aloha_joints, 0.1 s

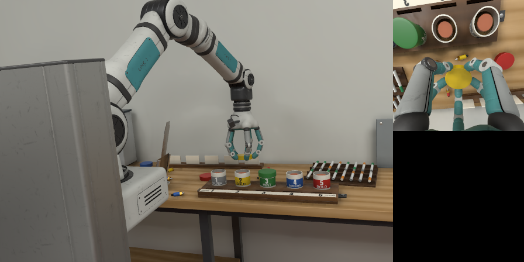R joints 14 44 79 -1 62 -43, 653 -148 90, -9 0 -100, 86 51 -8, 49, tips 0 -31 146, 30 -9 146, 19 26 146, -19 27 146, -31 -10 146. Torso joints 683. Base. Camera -591 -510 427, 91 38 -18, 37 -92 -9
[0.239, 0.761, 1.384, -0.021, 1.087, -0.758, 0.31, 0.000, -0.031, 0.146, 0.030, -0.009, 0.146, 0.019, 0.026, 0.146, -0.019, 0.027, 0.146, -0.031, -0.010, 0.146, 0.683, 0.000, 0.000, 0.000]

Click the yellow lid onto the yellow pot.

[0.260, 0.687, 1.497, -0.057, 1.110, -0.879, 0.21, 0.000, -0.017, 0.139, 0.011, -0.003, 0.136, 0.006, 0.009, 0.136, -0.006, 0.009, 0.136, -0.010, -0.003, 0.136, 0.683, 0.000, 0.000, 0.000]
